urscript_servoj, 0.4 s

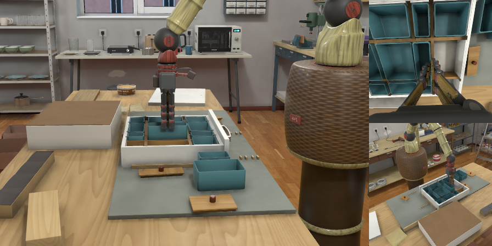R joints 10 35 35 76 0 35 8, 646 -108 121, 0 0 -100, 31 95 0, 2. Torso joints 364. Base. Camera 1141 1201 509, -38 -89 -27, -92 39 0
servoj([0.1749, 0.6057, 0.6094, 1.3210, 0.0020, 0.6042, 0.1421])
rq_move(251)
set_torso([0.364])
set_base([0.000, 0.000, 0.0000])

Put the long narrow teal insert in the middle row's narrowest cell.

servoj([0.1747, 0.6603, 0.6214, 1.2914, 0.0013, 0.5678, 0.1429])
rq_move(255)
set_base([0.000, 0.000, 0.0001])
